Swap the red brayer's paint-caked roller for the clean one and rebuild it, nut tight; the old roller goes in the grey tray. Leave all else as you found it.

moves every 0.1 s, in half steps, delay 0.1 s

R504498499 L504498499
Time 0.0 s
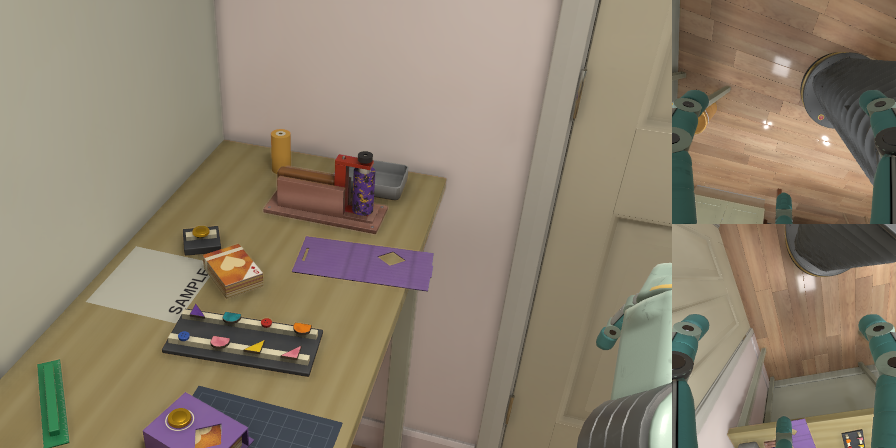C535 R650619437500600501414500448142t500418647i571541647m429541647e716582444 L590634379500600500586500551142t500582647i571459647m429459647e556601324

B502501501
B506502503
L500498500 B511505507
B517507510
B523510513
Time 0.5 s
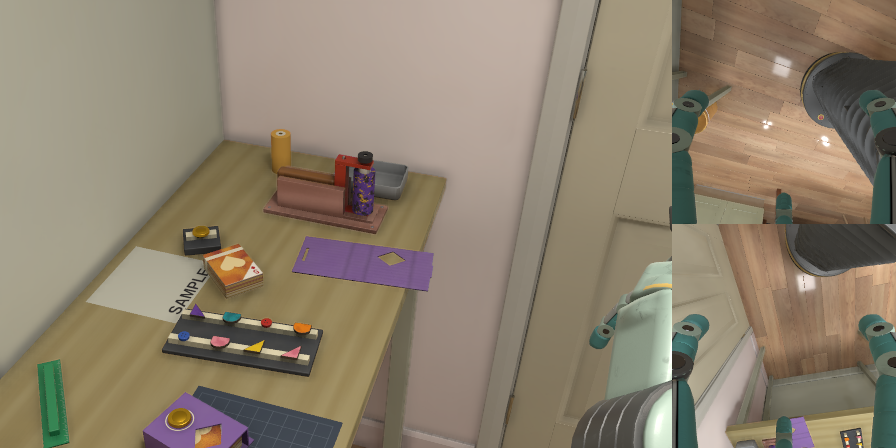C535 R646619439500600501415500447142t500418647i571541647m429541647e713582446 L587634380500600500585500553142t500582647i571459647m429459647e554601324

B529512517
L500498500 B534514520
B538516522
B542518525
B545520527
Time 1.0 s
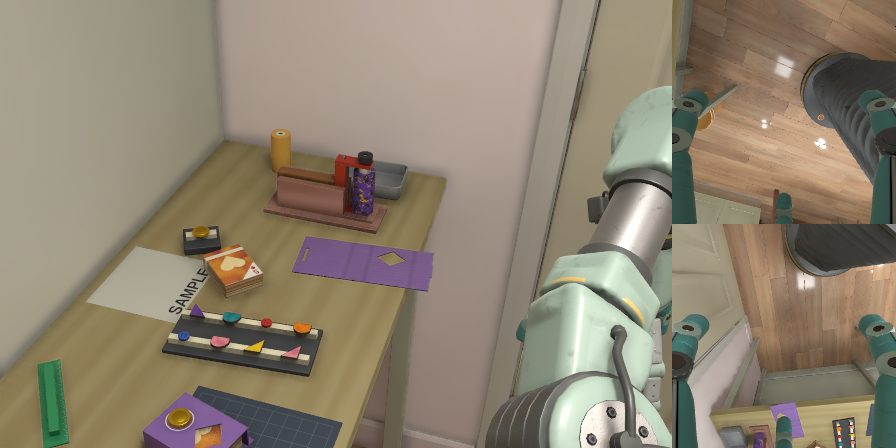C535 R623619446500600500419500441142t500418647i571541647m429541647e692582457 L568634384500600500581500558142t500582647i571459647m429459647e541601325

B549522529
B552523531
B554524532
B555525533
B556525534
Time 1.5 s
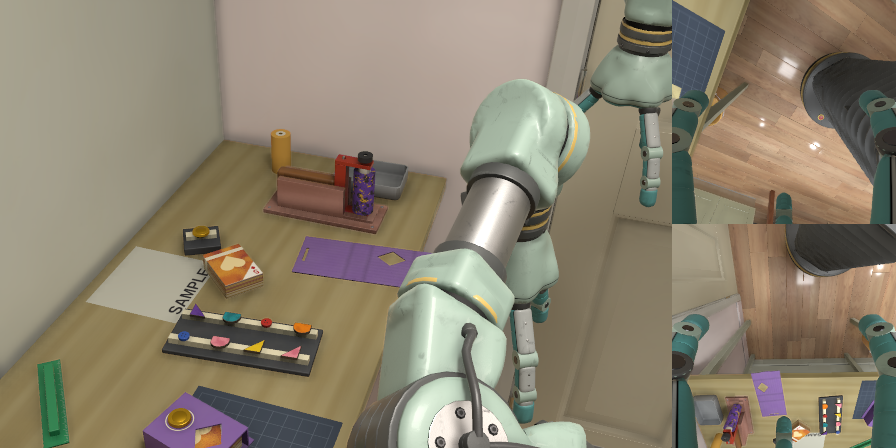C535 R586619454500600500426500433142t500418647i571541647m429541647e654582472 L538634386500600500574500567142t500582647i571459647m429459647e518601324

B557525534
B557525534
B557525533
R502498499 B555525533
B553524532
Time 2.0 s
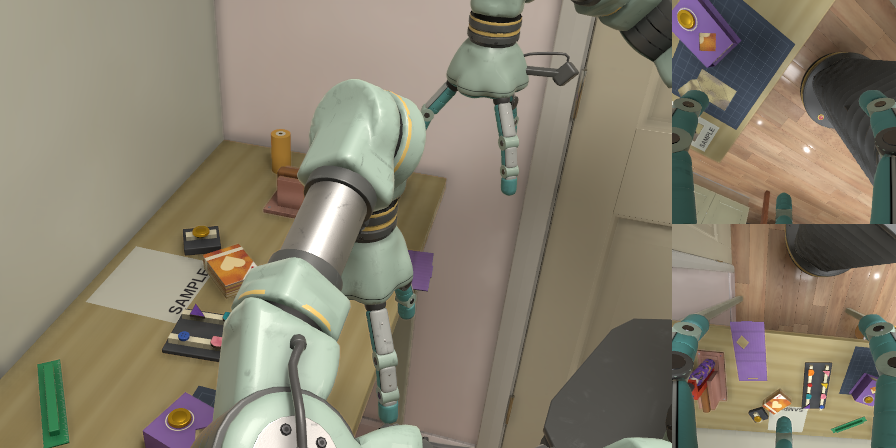C535 R543619458500600501435500424142t500418647i571541647m429541647e609582485 L505634384500600500565500576142t500582647i571459647m429459647e493601321

B551523530
B548521528
B545519527
B541517525
B536516522
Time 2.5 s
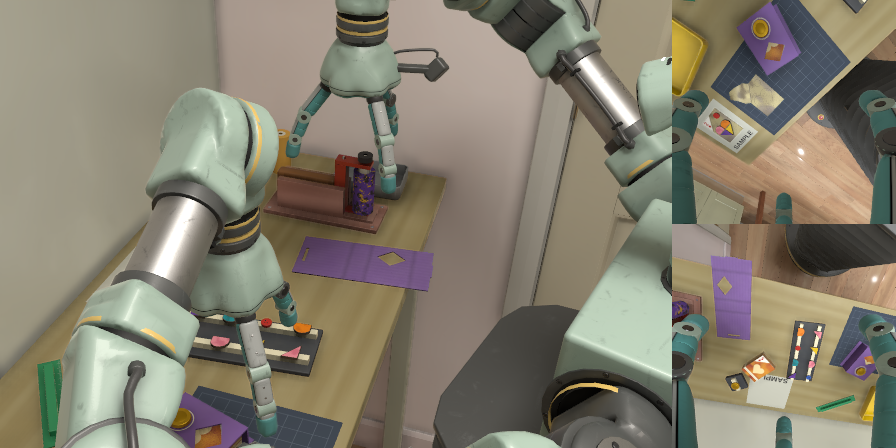C535 R506619457500600501444501417142t500418647i571541647m429541647e568582490 L476634379500600500556500583142t500582647i571459647m429459647e471601314

B531514518
B527511515
B522509513
B516507510
B510504506
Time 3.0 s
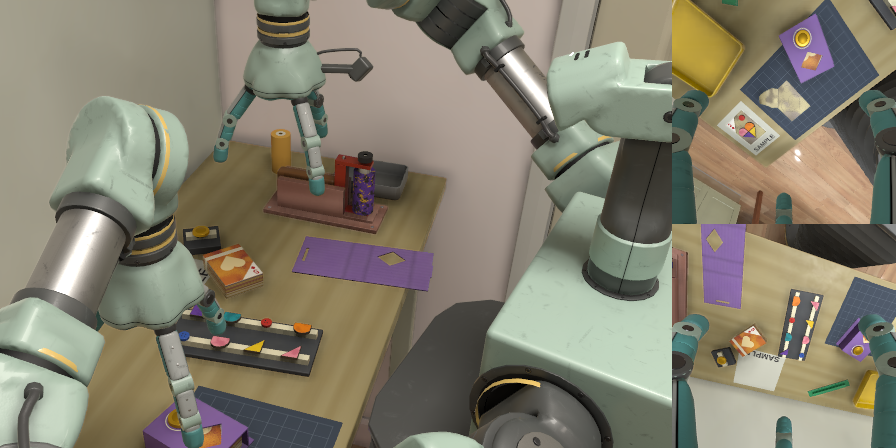C535 R486619454500600501449501414142t500418647i571541647m429541647e543582492 L461634375500600500551500586142t500582647i571459647m429459647e458600310

hold
hold
hold
hold
hold
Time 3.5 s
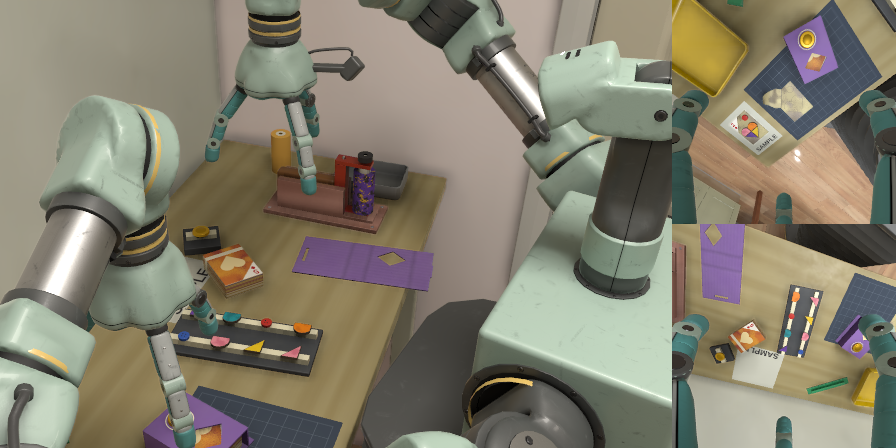C535 R485618454500600501450500414142t500418647i571541647m429541647e539582492 L460634374500600500550500586142t500582647i571459647m429459647e457600309

hold
hold
hold
hold
hold
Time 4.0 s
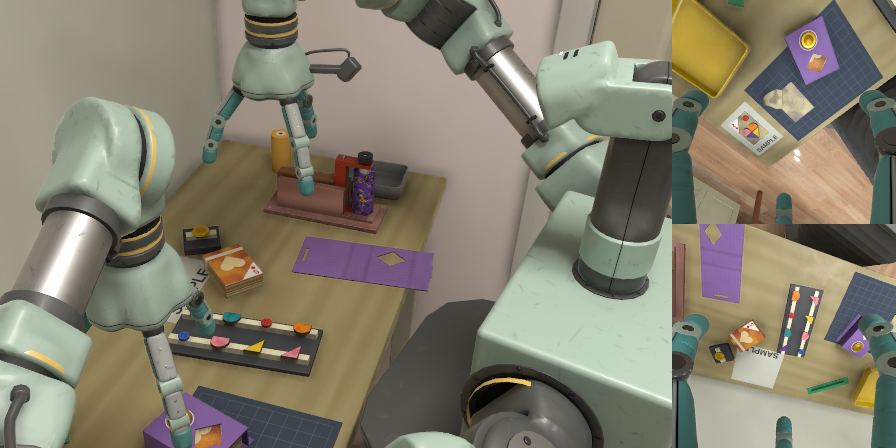C535 R484619454500600501450501414142t500418647i571541647m429541647e539582492 L459634374500600500550500586142t500582647i571459647m429459647e457601309

hold
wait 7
R508500512500502500500t500507500i494496500m506496500
R515502527500506500500t500512500i490494500m510494500
R529508552500512500500t500511500i490494500m510494500
R542512575500516500500t500509499i491495499m509495499
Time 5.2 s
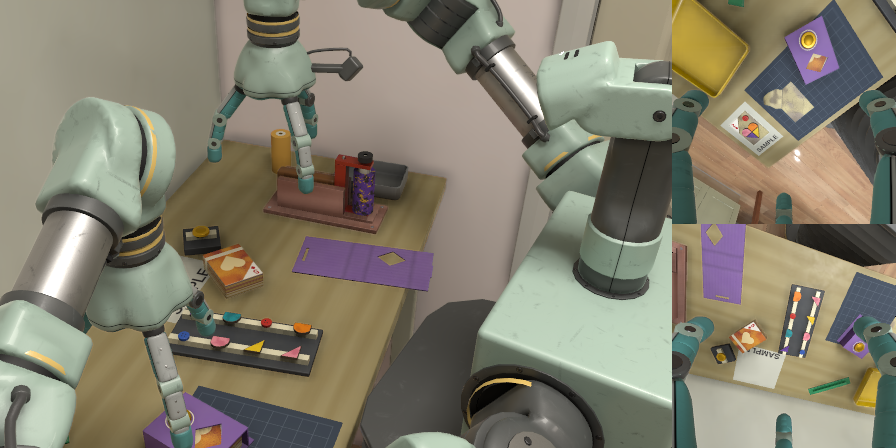C535 R485619456500600501449501414134t500425647i565537647m435537647e540582493 L459634374500600500550500586142t500582647i571459647m429459647e457601309

R554514596500518500500t500506500i491495500m509495500
R561516609500520500500t500505500i490495500m510495500
R565516614500520500500t500505500i490494500m510494500
R563518615500522500500t500507500i490494500m510494500
R563518615500522500500t500508500i490494500m510494500
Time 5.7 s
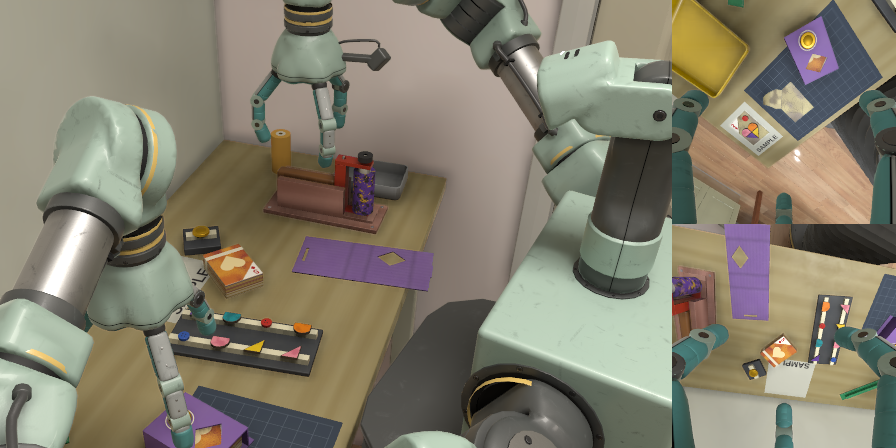C535 R495623475500600500438500422103t500437647i550529647m450529647e554586506 L459634375500600500550500586142t500582647i571459647m429459647e457601309

R562518613500522500500t500508500i490494498m510494498
R562518613500520500500t500508500i490494494m510494494
R562518613500520500500t500509500i490494490m510494490
R559516607500520500500t500509500i490494488m510494488
R553514597500520500500t500511494i496498494m504498494
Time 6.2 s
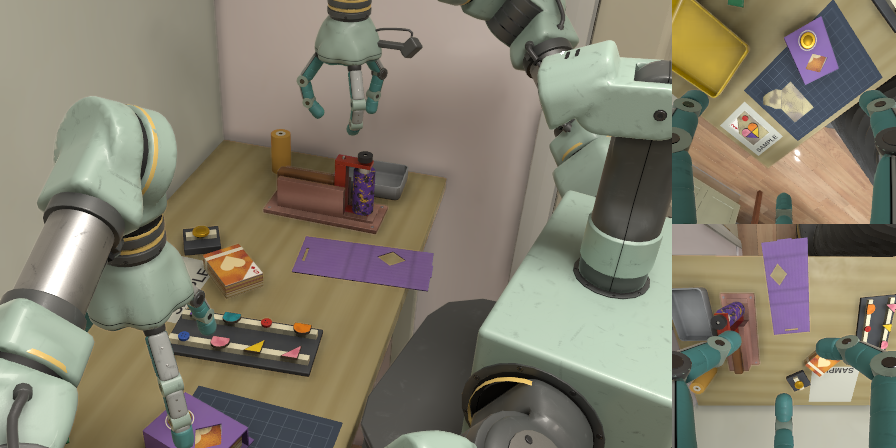C535 R508627501500600500426500433070t500449647i534519641m466519641e573591515 L459634375500600500550500586142t500582647i571459647m429459647e456601309

R540510574500516500500t500512490i496498495m504498495
R528506550502512499500t500512488i498499498m502499498
R515502524t500511495i495497497m505497497
Rt500514498i484491491m516491491
R503498500t500498502i501500500m499500500
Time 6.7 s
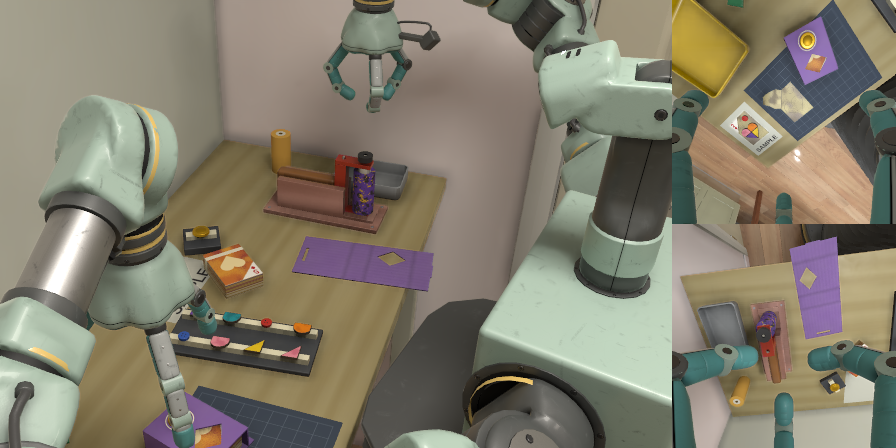C535 R516629516500600500419500441046t500468635i526515632m474515632e582594518 L460634375500600500550500586142t500582647i571459647m429459647e456601309

Rt500497496
Rt500496496i508505504m492505504 L502498499
Rt500500497
hold
R502496496
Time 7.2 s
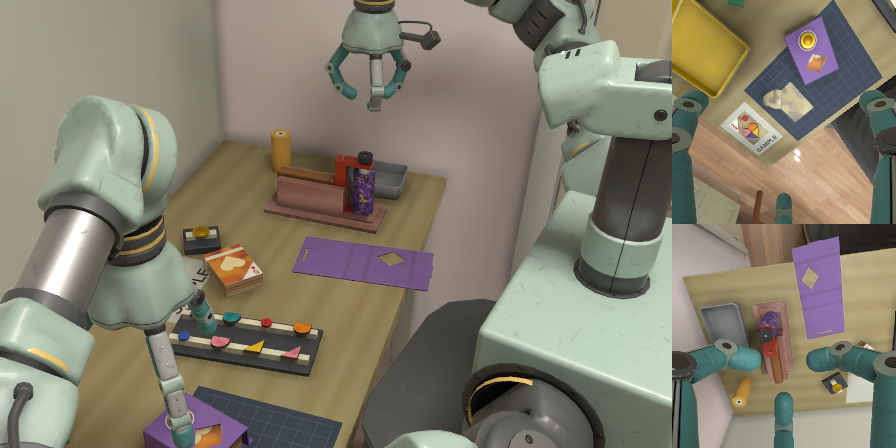C535 R516630516500600500419500441045t500469633i526515632m474515632e583594518 L459634375500600500550500586142t500582647i571459647m429459647e456601309

R502494496
hold
R503496497
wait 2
R501506502500506500500t500499500i499500500m501500500
R501514504500512500500t500505498i492495496m508495496
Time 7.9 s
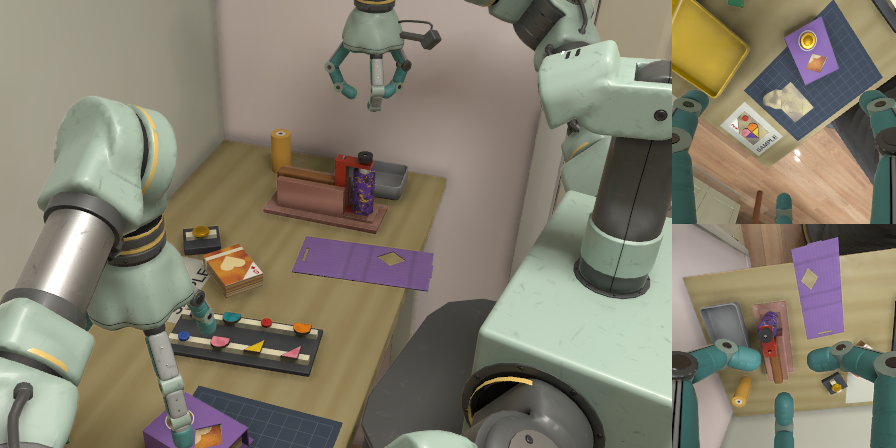C535 R516629516500600500419500441045t500469633i526515632m474515632e583594518 L459634375500600500550500586142t500582647i571459647m429459647e456601309

R502522509500524500500t500502500i498498500m502498500
R504524510501534502500t500504498i493496497m507496497
R504526510501542502500t500500501i502501502m498501502
R504526510500544500500
R501528510500546500500t500500501
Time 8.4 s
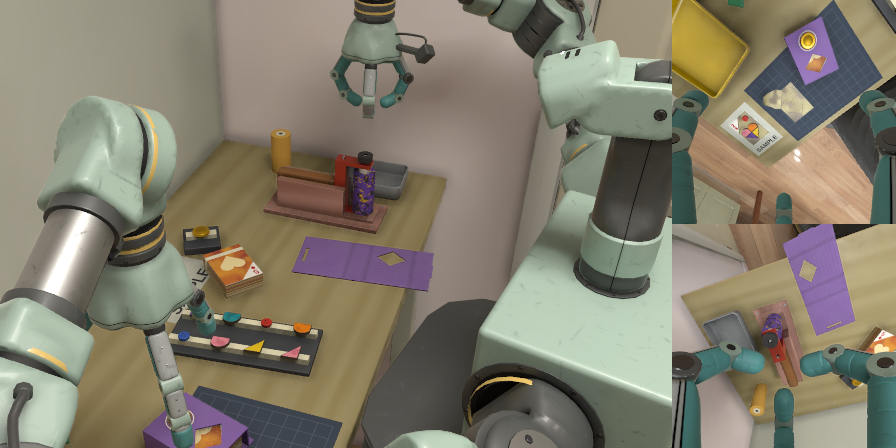C535 R516634518500600500408500460035t500473632i521512631m479512631e583598520 L459634375500600500550500586142t500582647i571459647m429459647e456601309

R501526510500548500500
R501526510500548500500
R504526510500548500500
R504528510498546501500
R504528510500546500500
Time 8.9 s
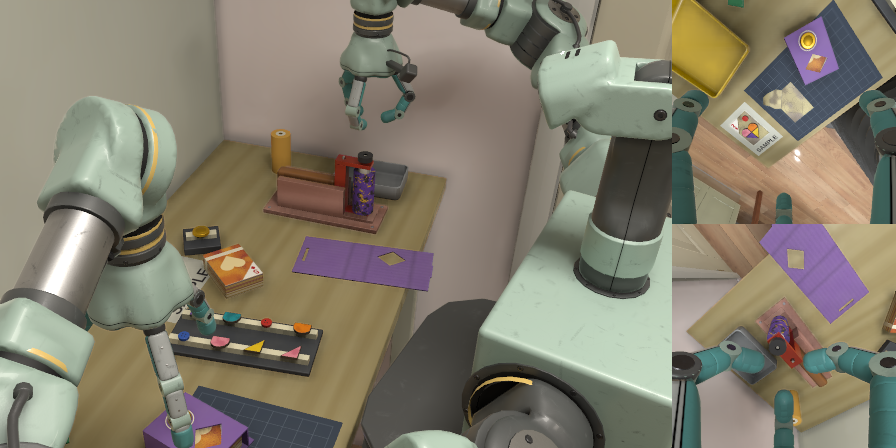C535 R516641521500600500400500495039t500473633i524514632m476514632e583603522 L459634375500600500550500586142t500582647i571459647m429459647e456601309

R501526510500546500500
R501526510500548500500
R501526510500546500500
R501526510501544502500
R502526509500534500500
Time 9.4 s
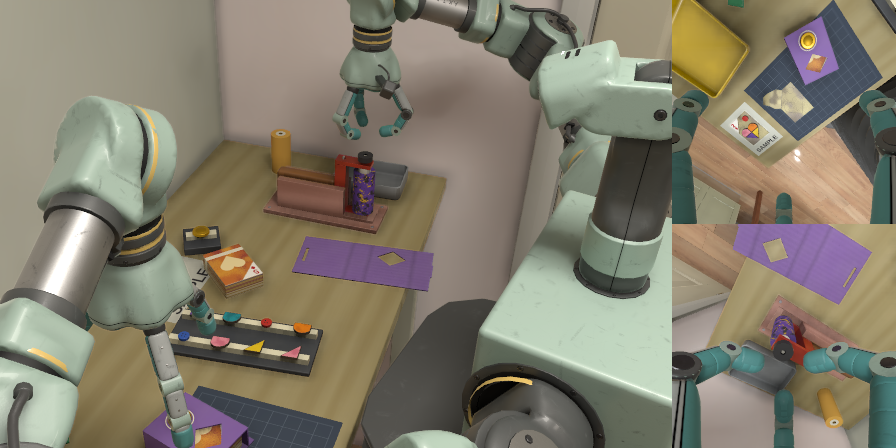C535 R516647523500600500405500530039t500473633i524514632m476514632e584609523 L459634375500600500550500586142t500582647i571459647m429459647e456601309

R504522507500524500500
R502514506
hold
hold
hold
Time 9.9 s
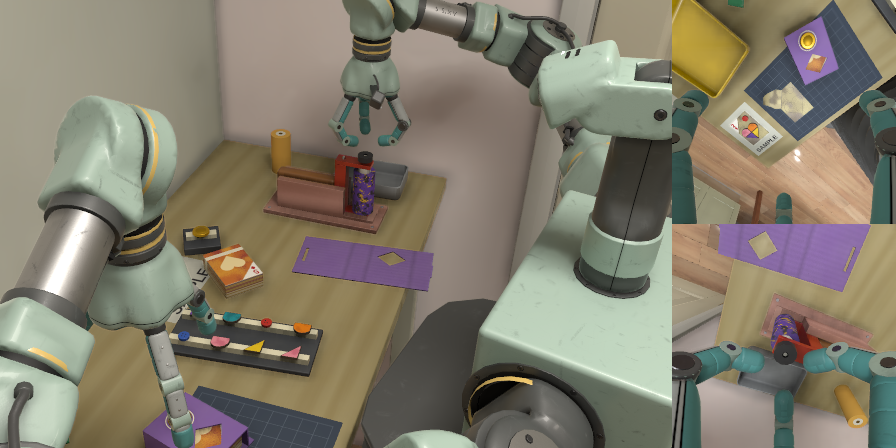C535 R516651525500600500410500543039t500473633i524514632m476514632e584612524 L459634375500600500550500586142t500582647i571459647m429459647e456601309

R500506497
R500516497
R500530497
R500540497
R500540497
R502532499
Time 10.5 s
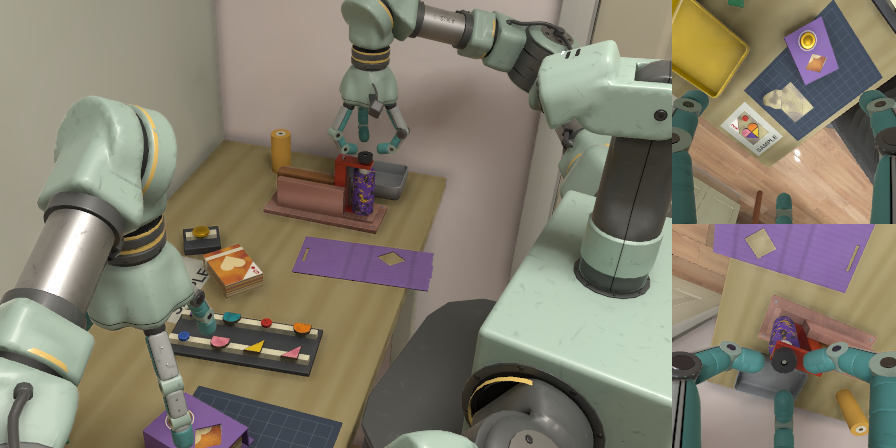C535 R516656525500600500409500542039t500473633i524514632m476514632e585615525 L459634375500600500550500586142t500582647i571459647m429459647e456601309

R502516499
hold
hold
hold
R502498499t500506500i496498500m504498500
R502500499
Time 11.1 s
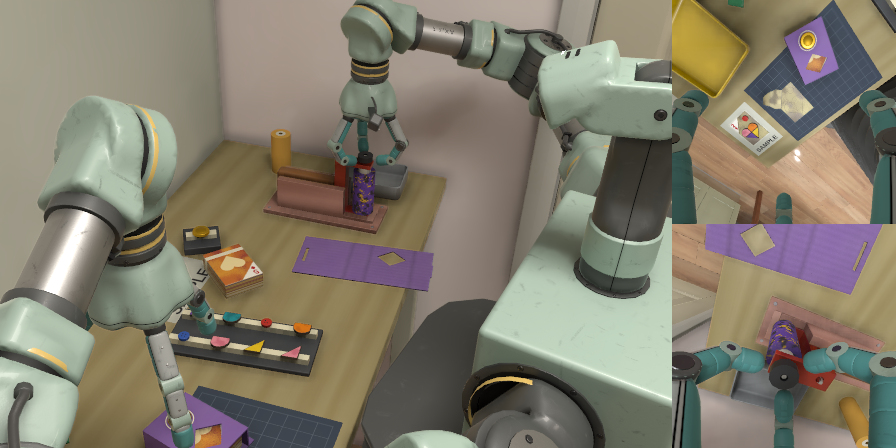C535 R516660525500600500409500542039t500473633i524514632m476514632e585618525 L459634375500600500550500586142t500582647i571459647m429459647e456601309

Rt500505500i496498500m504498500
Rt500503500i496498500m504498500
Rt500502500i496498500m504498500
Rt500503500i496498500m504498500
Rt500503500i496497500m504497500
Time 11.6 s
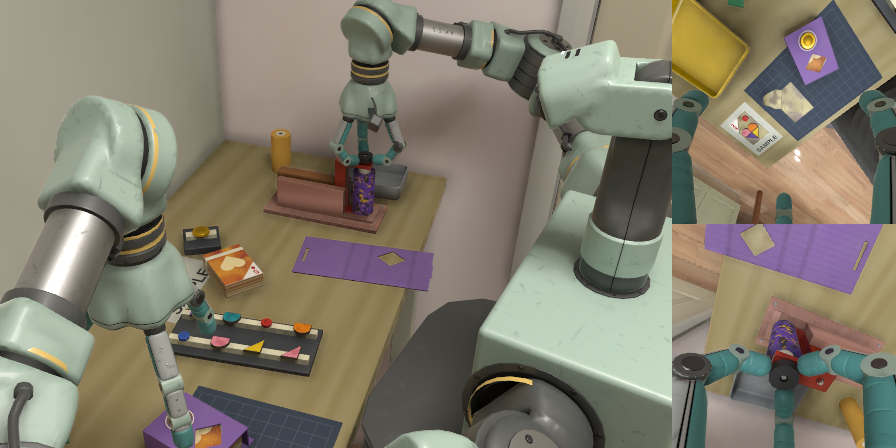C535 R516661525500600500409500542026t500479633i518511632m482511632e585618525 L459634375500600500550500586142t500582647i571459647m429459647e456601309

Rt500499500i501500500m504497500
R502498499501486502500t500501499i498498499m502499499
R502498499500468500500t500505496i492495494m507496494
R502498499500446500500t500508495i489494493m509495493
R500496497500432500500t500507496
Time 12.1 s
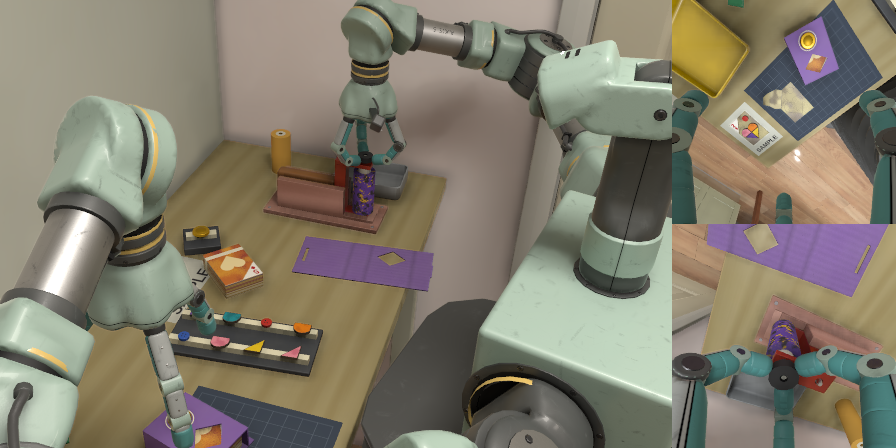C535 R516661525499600500407499536021t500480632i516509632m485509632e585618525 L459634375500600500550500586142t500582647i571459647m429459647e456601309

R500496497501422502500
R500496497501420502500i492493494m511498494
R502496499501418502500t500507496i492490493m512499493
R502496499500422500500t500508496i491488492m514500493
R502496499500444500500t500508495i491487491m515500492
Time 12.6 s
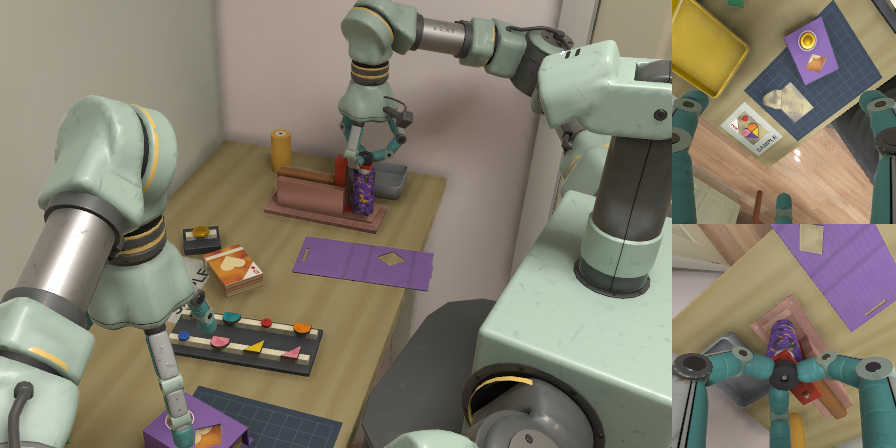C535 R516661525499600500402499482019t500482631i513512631m484504631e586616525 L459634375500600500550500586142t500582647i571459647m429459647e456601309

Ri491486491
Rm514500492
Rt500506497i491489493m511500494
Rt500505498i492491494m508501496
hold
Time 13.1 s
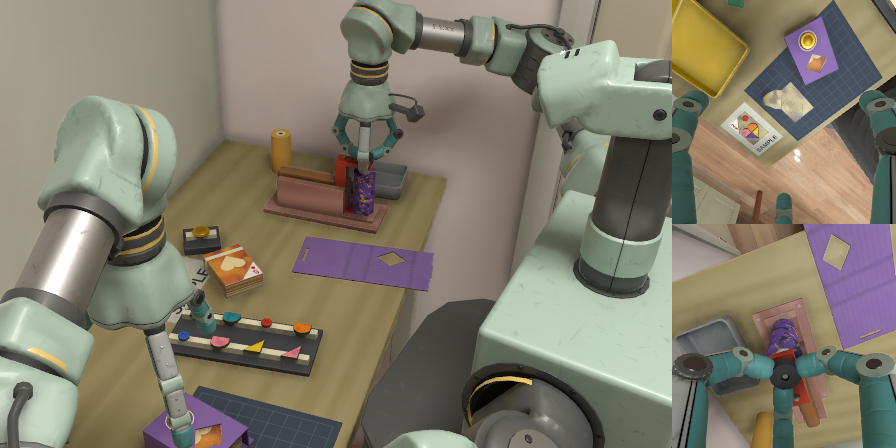C535 R516661525499600500409499458019t500482631i517509632m487507631e586615525 L459634375500600500550500586142t500582647i571459647m429459647e457601309

Rt500505497i490491493
R502496496500492500500i491492494m507500497
R502496496500476500500t500504498m506500497
R503496497501448502500i492493494m506501497
R503496497501412502500i491492494
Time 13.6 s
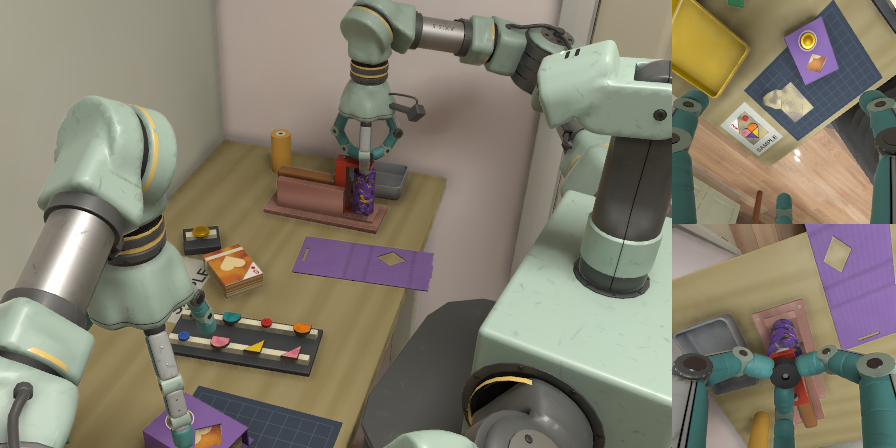C535 R516661525500600500411499454019t500482632i517509632m487508631e586615525 L459634375500600500550500586142t500582647i571459647m429459647e457601309

R503496497501384502500t500503498
R502496499500368500500m505501497
R502496499502364499500t500504498m506500497
R502496499501364502500t500505497i490492493m507500496
R503496497501364502500t500506497i489492492m508499496
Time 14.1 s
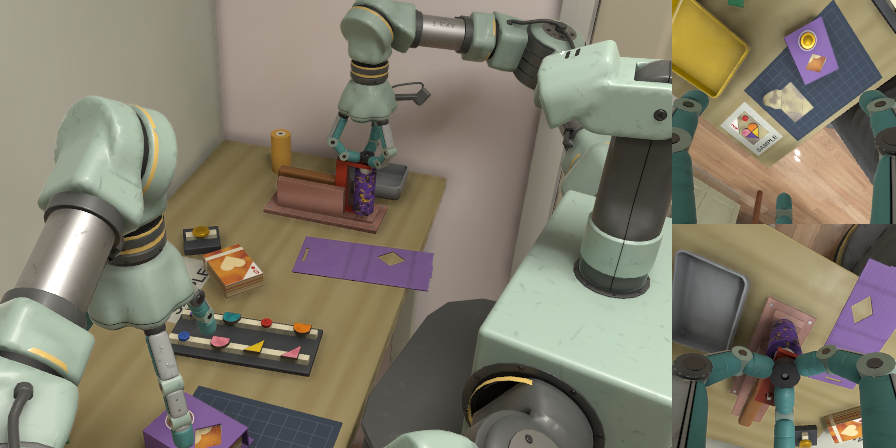C535 R516661525500600500472500404020t500482632i517509632m487508631e586612524 L459634375500600500550500586142t500582647i571459647m429459647e457601309

R502496499501362502500i488491492
R502496499501362502500
R502496499501362502500i489491492e496482495
R502496499500364500500
R503496500500364500500
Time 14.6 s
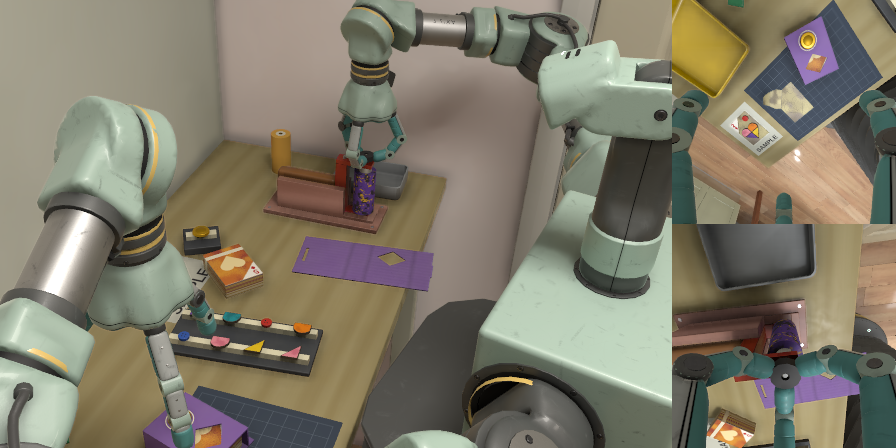C535 R516661525499600500567501426019t500482632i517509632m487508631e587609524 L459634375500600500550500586142t500582647i571459647m429459647e457601309

R501496502500364500500
R501496502501362502500
R500496500501362502500
R500498500501362502500
R498498501500364500500
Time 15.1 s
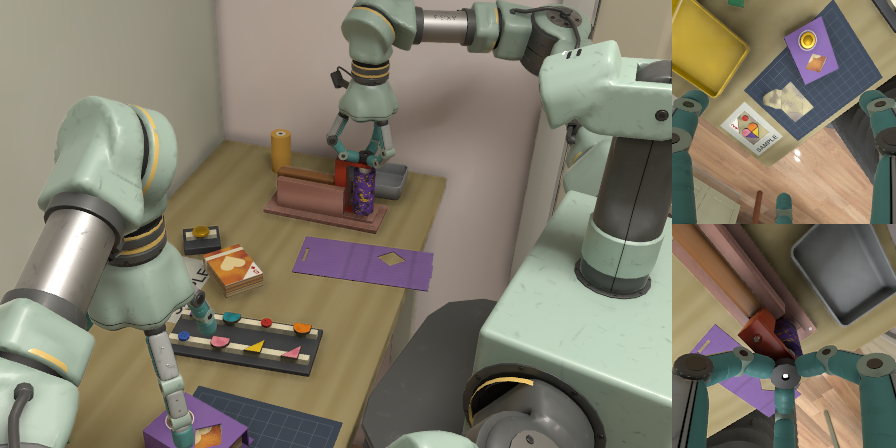C535 R516660525500600500598500518019t500482632i517510632m487508632e587606523 L459634375500600500550500586142t500582647i571459647m429459647e456601309

R500498500500364500500
R499496498500364500500
R499498498500362500500
R497496500500362500500e492482494
R497496500501362502500
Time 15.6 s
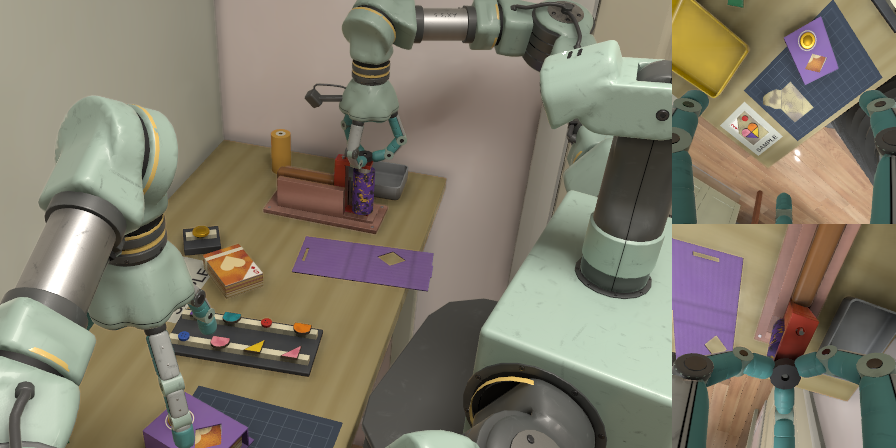C535 R516661525500600500536500593019t500482632i517509632m487508632e587604522 L460634375500600500550500586142t500582647i571459647m429459647e456601309

R497496500501362502500
R497498497501362502500
R497498497500388500500
R499498496500430500500
hold
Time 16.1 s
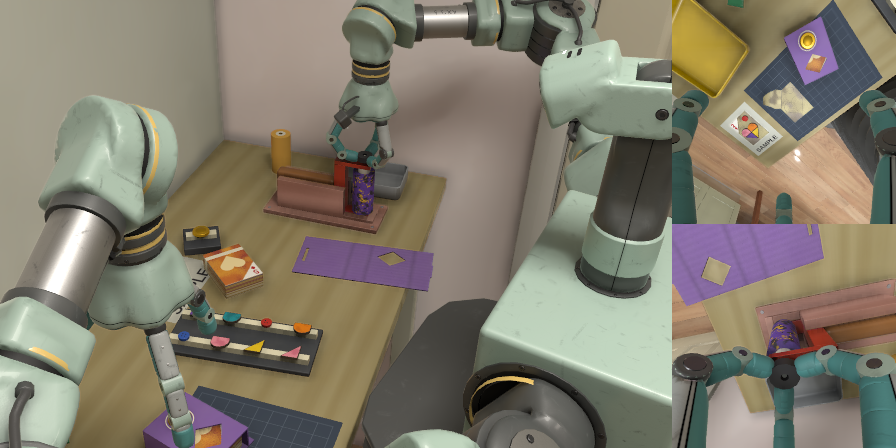C535 R516661525499600500442499581019t500482632i517509632m487508631e587601521 L459634375500600500550500586142t500582647i571459647m429459647e456601309

R500496497
hold
hold
Rm507500496
R500498497500510500500t500503498i494496496m504500498
R500498497500524500500t500499500i499500500m501500500
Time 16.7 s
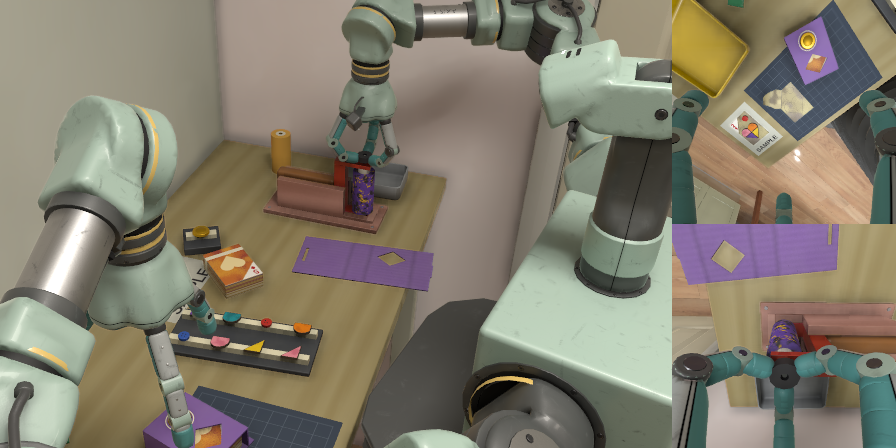C535 R516661525499600500431499572019t500482632i517509632m487508631e587601521 L459634375500600500550500586142t500582647i571459647m429459647e456601309

R500498497500554500500t500499500i501501500m499501500
R500498497500590500500t500498500i502501500m498502500
R500498497499618498500t500497500i503502500m497502500
R500498497499630498500t500496500i504502500m494504500
R500498497499634498500t500496500i502502500m494503500
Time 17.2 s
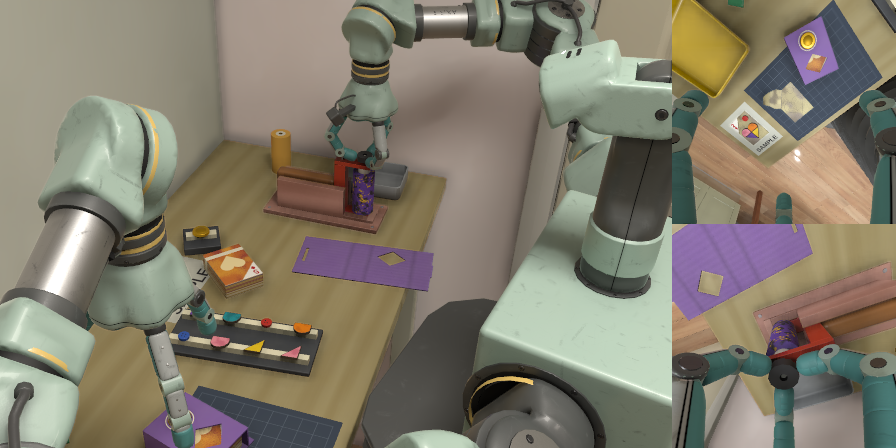C535 R516660525499600500470500595025t500479632i519510632m484509632e587602522 L459634375500600500550500586142t500582647i571459647m429459647e456601309

R503496497500636500500t500498500m496502501
R503496497500636500500
R503498497500636500500e496506501
R502498499500636500500
R502498499500636500500
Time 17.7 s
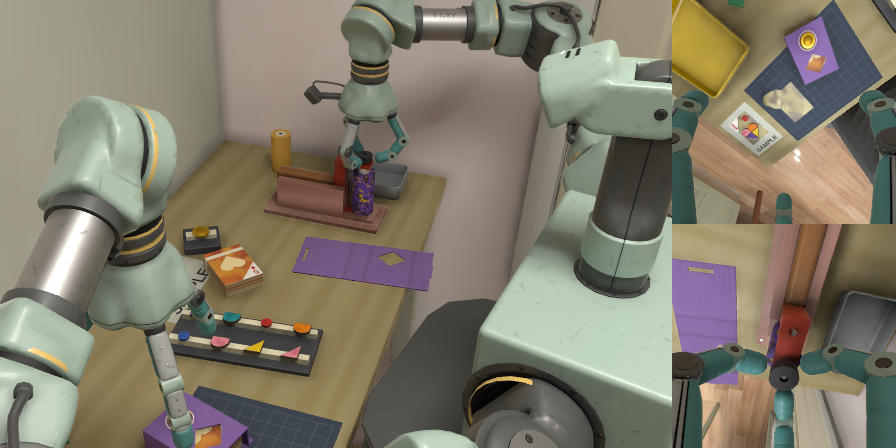C535 R516660525500600500565500576033t500475632i521512632m479512633e587604522 L459634375500600500550500586142t500582647i571459647m429459647e456601309

R502496499500636500500
R502498499500636500500
R502498499500636500500
R502498499500636500500
R502498499499636498500
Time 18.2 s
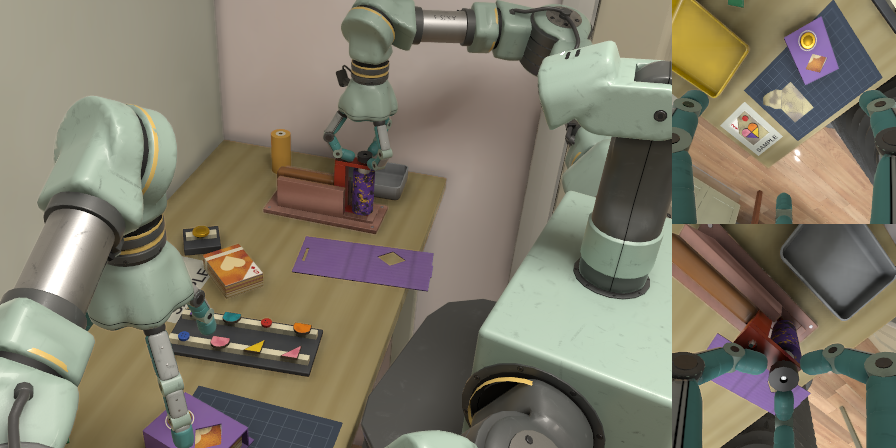C535 R516661525499600500599501485033t500475632i521512632m479512633e587607523 L459634375500600500550500586142t500582647i571459647m429459647e457601309

R500496497499636498500
R502496499500636500500
R503496497500636500500
R503498497500636500500
R503498497500636500500
